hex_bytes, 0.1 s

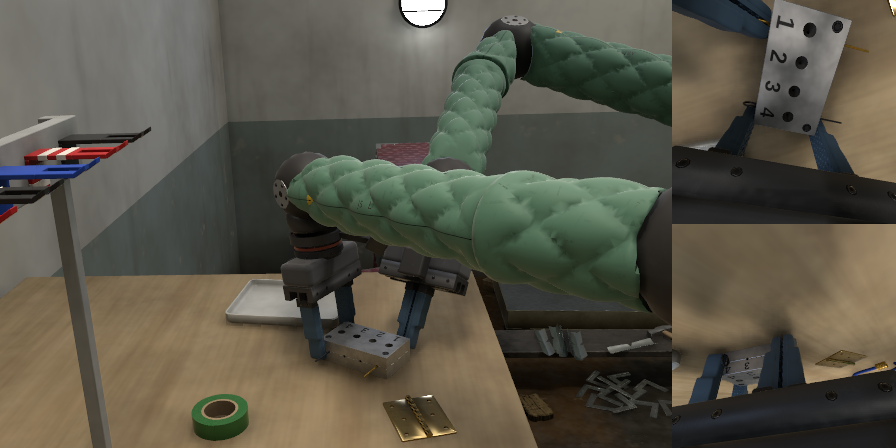R 79 428 821, -31 84 -44, 82 0 -57, 1. L -18 431 831, 11 99 -8, -57 0 -82, 60. Camera 447, -1 31 95, 100 3 0

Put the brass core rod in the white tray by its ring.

8378047DE800800800FFF8008008008008008008BD
